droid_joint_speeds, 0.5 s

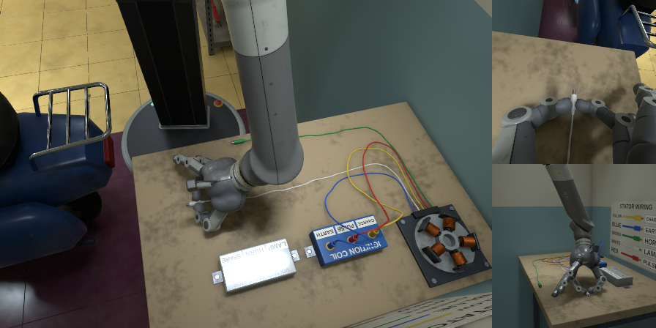R joints -32 70 -3 83 -51 63 -153, 565 130 9, -3 -59 -81, -97 -17 16, 4, tips 0 -15 158, 30 109 168, 0 12 161, -30 112 168. Torso joints 883. Camera 824 208 674, -47 6 -88, 5 100 4

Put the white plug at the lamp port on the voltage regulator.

[0.05, -0.17, 0.04, 0.12, 0.03, -0.04, 0.00, 1.00, 0.000, -0.007, 0.007, 0.000, -0.025, 0.013, 0.000, 0.011, 0.013, 0.000, -0.009, 0.007, 0.000]
